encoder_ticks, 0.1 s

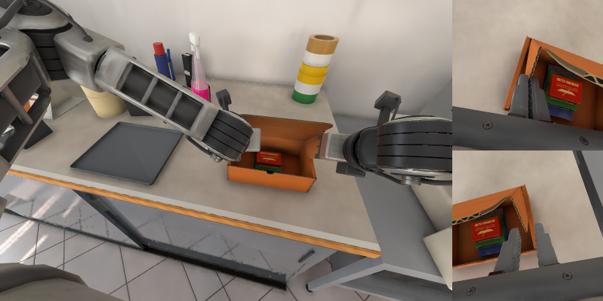R joints 108 47 -113 133 -133 72 95, 450 -144 166, 67 5 -74, 4 -100 -2, 20. L joints 104 25 -115 124 -134 81 119, 459 79 139, 70 6 -71, 15 -99 7, 2. Torso joints 485. Base. Head 14 46. Camera 118 20 459, 68 17 -72, 25 -97 0
3272,2583,758,3564,538,2863,3131,20,3229,2337,743,3460,520,2975,3398,2,485,0,0,2048,2211,2568

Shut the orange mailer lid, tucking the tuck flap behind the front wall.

3350,2633,759,3507,736,2812,2850,20,3228,2337,742,3461,516,2978,3402,0,485,0,0,2048,2210,2568
